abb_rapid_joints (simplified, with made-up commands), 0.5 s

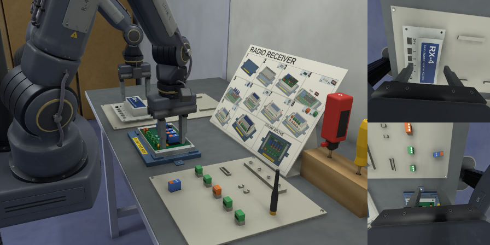R joints -22 25 -7 125 -27 38 123, 348 -134 85, 0 1 -100, -100 -8 0, 42. L joints 22 21 4 117 -33 40 -83, 372 328 66, 0 0 -100, 100 1 0, 80. Torso joints 522. Base. Camera 82 -869 443, 35 86 -37, 93 -37 0
T_ROB_R: MoveAbsJ [-22.0,25.0,-7.0,125.3,-26.7,38.0,123.2], v10, fine, tool0;
T_ROB_R: g_MoveTo 41.7;
T_ROB_L: MoveAbsJ [22.1,20.9,4.2,117.4,-32.8,40.1,-82.6], v10, fine, tool0;
T_ROB_L: g_MoveTo 79.9;
Set_torso [522.3];
Set_base [0.0,0.0,0.0];

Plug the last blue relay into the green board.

T_ROB_R: MoveAbsJ [-10.1,19.3,-12.7,132.3,-31.2,32.1,107.7], v200, fine, tool0;
T_ROB_L: MoveAbsJ [22.0,21.0,4.2,117.3,-32.9,40.1,-82.5], v10, fine, tool0;
Set_base [0.2,0.1,0.0];
